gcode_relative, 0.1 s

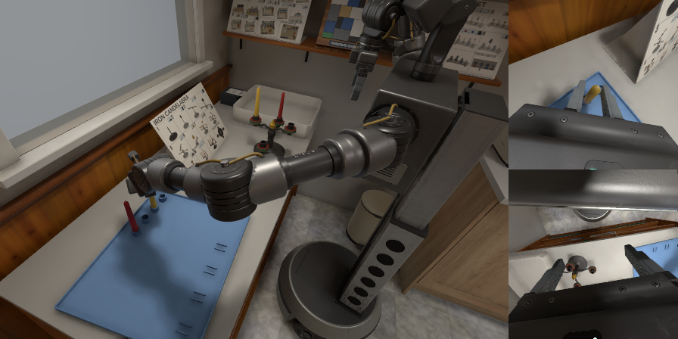R 210 15 462, 0 0 -100, -26 97 0, 110. L 683 493 134, 60 -37 -71, -53 -85 0, 29. Base. Camera 73 863 766, 37 -67 -64, -84 -54 8

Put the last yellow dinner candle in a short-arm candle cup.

T2 G91 G1 X0.0 Y0.0 Z0.0 A0.0 B0.0 C0.0 S7.2
